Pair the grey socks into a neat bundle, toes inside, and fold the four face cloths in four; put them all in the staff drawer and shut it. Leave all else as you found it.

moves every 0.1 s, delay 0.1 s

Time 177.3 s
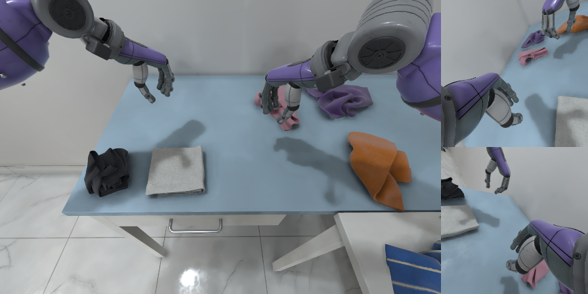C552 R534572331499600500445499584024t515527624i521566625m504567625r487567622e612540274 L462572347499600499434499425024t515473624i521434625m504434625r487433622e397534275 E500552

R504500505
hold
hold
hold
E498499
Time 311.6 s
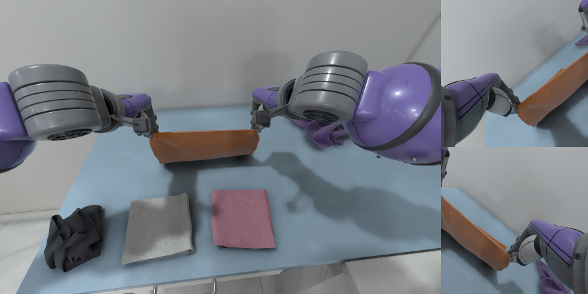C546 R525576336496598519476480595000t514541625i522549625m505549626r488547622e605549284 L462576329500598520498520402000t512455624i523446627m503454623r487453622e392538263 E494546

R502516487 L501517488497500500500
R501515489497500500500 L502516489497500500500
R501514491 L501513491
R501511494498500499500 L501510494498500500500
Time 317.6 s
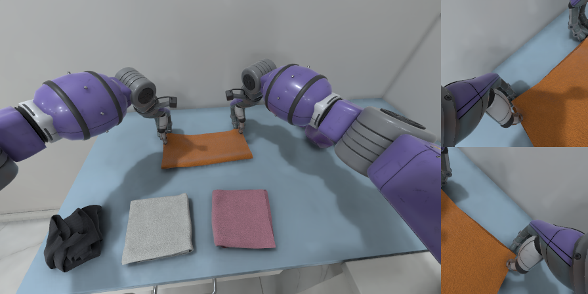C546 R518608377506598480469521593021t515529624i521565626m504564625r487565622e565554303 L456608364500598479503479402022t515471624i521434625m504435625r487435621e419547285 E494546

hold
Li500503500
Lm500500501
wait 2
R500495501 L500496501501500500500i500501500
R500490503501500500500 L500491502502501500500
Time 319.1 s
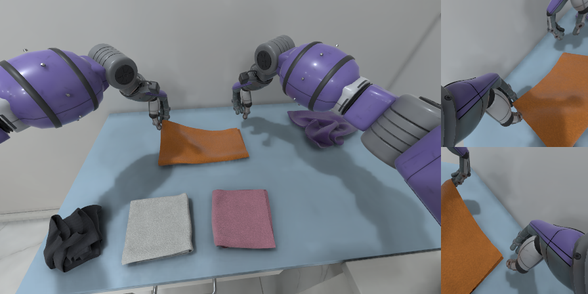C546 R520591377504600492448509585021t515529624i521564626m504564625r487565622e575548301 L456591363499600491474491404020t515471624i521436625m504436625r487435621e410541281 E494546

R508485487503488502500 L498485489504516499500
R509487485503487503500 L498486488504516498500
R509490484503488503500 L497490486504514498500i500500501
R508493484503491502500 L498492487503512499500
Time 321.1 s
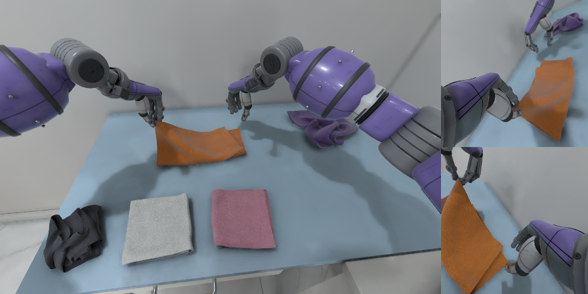C546 R514591373500600499442501582034t515522624i521571626m504571625r487572622e579552299 L455585356500600500455500411001t515462625i522446626m504447625r487447622e402541273 E494546

R484516508501510500500 L501504502500494500500t500495500i499507498m500505500r500505500
R485516507501509500500 L501503503500493499500t500493500m500505500r500505500
R485518506500508500500 L500505502500491500500m500504500
R487519506499507499500 L500505502500490500500t501486495i499509497m500503498
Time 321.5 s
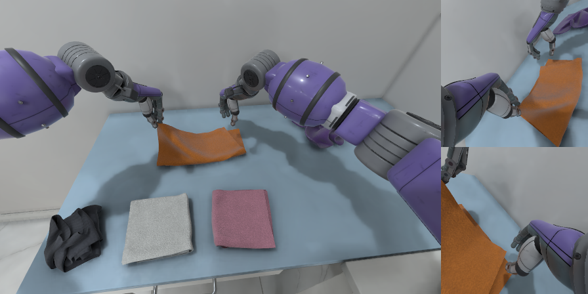C546 R507598376500600499454501589034t515522624i521571626m504571625r487572622e571555301 L455587357500600500465500406000t514461626i521447626m504452626r487452622e402541274 E494546

R490519504498506499500e484503503 L500505502500490500500t503474488i498517493m501506496
R492515503499504499500e488502502 L499505502500491500500t505464481i497524489m501508495
R495512502499503499500e491502501 L500504502500492500500
R496509501499502500500 L500503501500495500500
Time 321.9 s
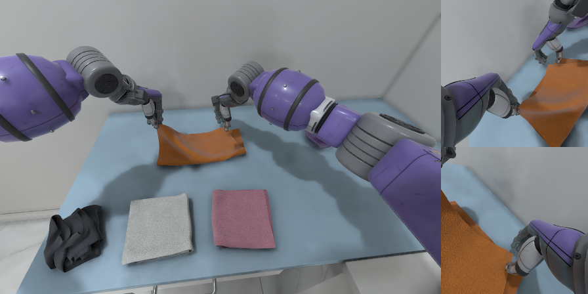C546 R504605377501600496461504592034t515522624i521571626m504571625r487572622e565556302 L455589358500600500478500402000t515458625i521448626m504456623r487453622e403542275 E494546

R499504501500501500500
R500501500
hold
hold
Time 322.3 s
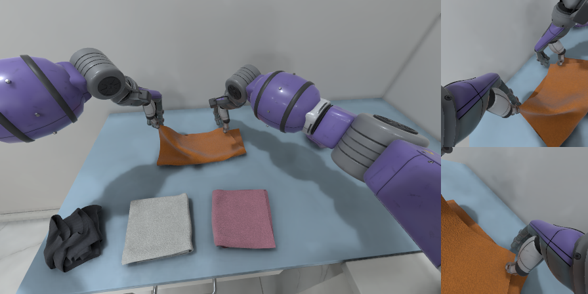C546 R503606377501600496462504592034t515522624i521571626m504571625r487572622e564556302 L455589358500600500480500402000t514456624i522448626m504457623r487453622e403542275 E494546

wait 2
R500501501
R500503502
R499505502
R499506502
R500505501
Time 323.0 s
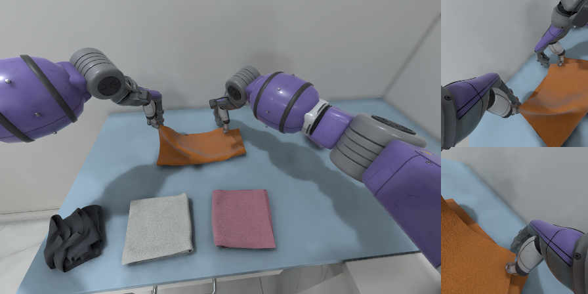C546 R503607378501600496462504592034t515522624i521571626m504571625r487572622e563557302 L455589358500600500480500402000t514456624i522448626m504457623r487453622e403542275 E494546

R500505501
R500505500
R500506500
R500506500
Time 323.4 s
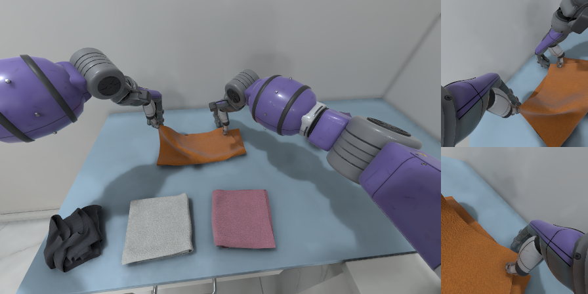C546 R503610378501600496461504592034t515522624i521571626m504571625r487572622e562558302 L455589358500600500480500402000t514456624i522448626m504457623r487453622e403542275 E494546

R500506500
R500500500
hold
hold
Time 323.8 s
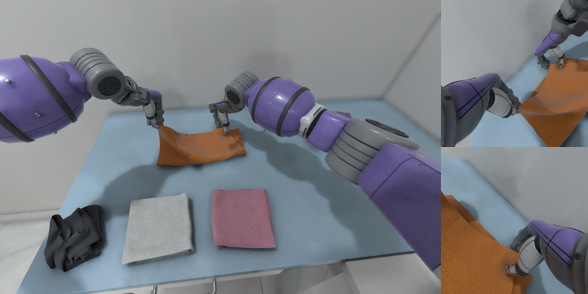C546 R503610378502600496461504592035t515522624i521571626m504571625r487572622e562558302 L455589358500600500480500402000t514456624i522448626m504457623r487453622e403542275 E494546

hold
Rt500501501
hold
Rt500505500i500495500m500495500r500495500
Rt500507500i500494500
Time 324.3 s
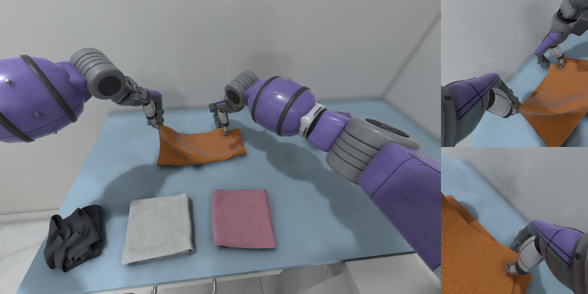C546 R503610378501600496462504592033t515523625i521570626m504570625r487571622e562558302 L455589358500600500480500402000t514456624i522448626m504457623r487453622e403542275 E494546

Ri500494500m500495500r500495500
Rt500506500i500494500m500495500r500495500
Rt500506500i500494500m500495500r500495500
Rt500506500i500494500m500494500r500495500
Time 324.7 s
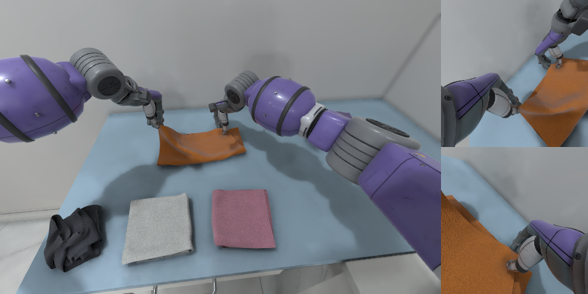C546 R503610378501600496462504592019t515529625i521562626m504563626r487564622e562558302 L455589358500600500480500402000t514456624i522448626m504457623r487453622e403542275 E494546

R501502500t500507500i500494500m500494500r500495500
Rt500508499i500494500m500494500r500495500
Rt500508499i500493500m500494500r500495500
Rt500508499i500493499m500494499r500494500
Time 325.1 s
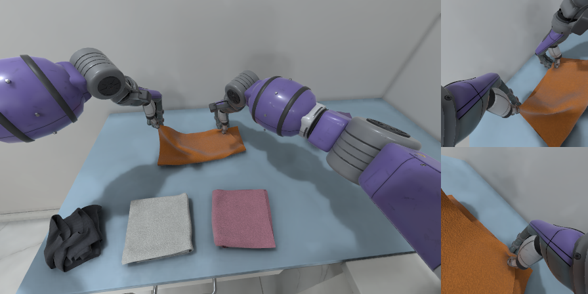C546 R503610378501600496462504592007t515535625i521556626m504557626r487558622e563558302 L455589358500600500480500402000t514456624i522448626m504457623r487453622e403542275 E494546

Rt500505499i500492498m500494499r500494500
Rt500502499i500492498m500493499r500494500
R500503500r500494500
Rm500494499r500495500
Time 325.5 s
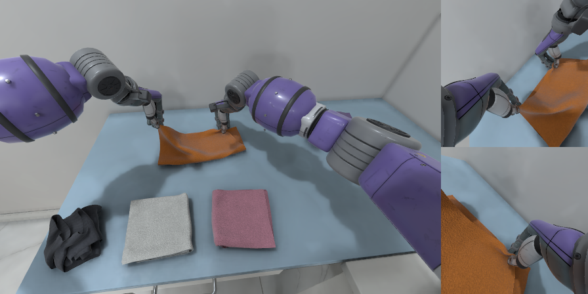C546 R503610378501600497462504592002t515534625i522552626m504551626r487550622e562558302 L455589358500600500480500402000t514456624i522448626m504457623r487453622e403542275 E494546

Rt501515496i499493497m501497498
Rt503527490i498487494m501495496
Rt505537483i497480490m501492494
hold
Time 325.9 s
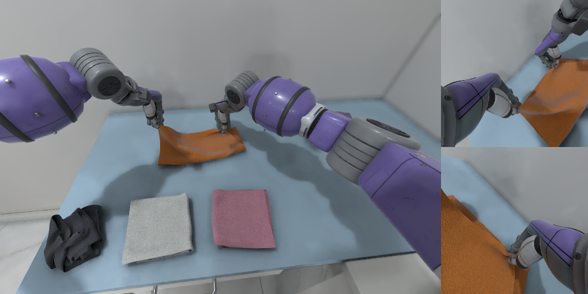C546 R503610378501600496462504592000t515537625i521552626m504550625r487547622e562558302 L455589358500600500480500402000t514456624i522448626m504457623r487453622e403542275 E494546

hold
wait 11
R500500500
R501498499500501500500
R501494498
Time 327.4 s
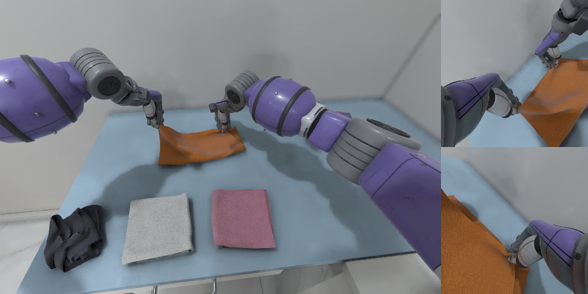C546 R503609378501600496462504592000t515538624i522552626m504550625r487547622e563558302 L455589358500600500480500402000t514456624i522448626m504457623r487453622e403542275 E494546

R502490497500501500500
R503487496500502500500
R503486495500502500500
R503487495500502500500
